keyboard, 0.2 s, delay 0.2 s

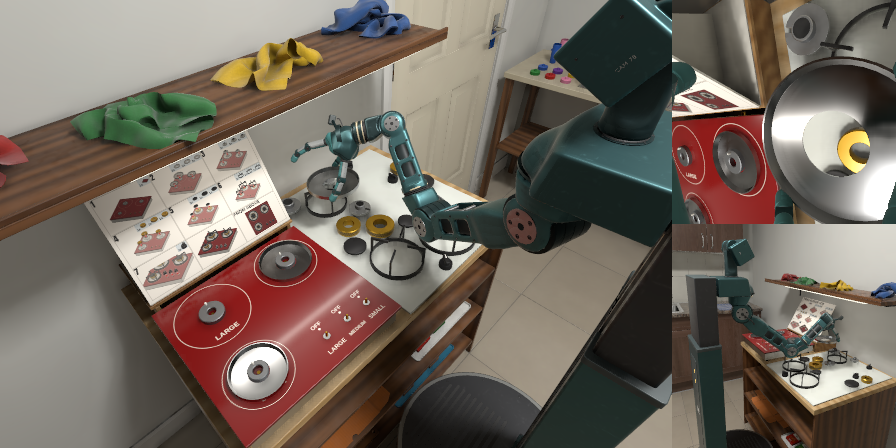R -83 646 929, -61 79 1, 79 61 -5, 148, tips 0 -81 151, 81 47 147, -81 47 147. Base. Camera 834, -4 67 74, 100 6 0

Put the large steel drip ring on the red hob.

> a23 s39 q6 l1 x1
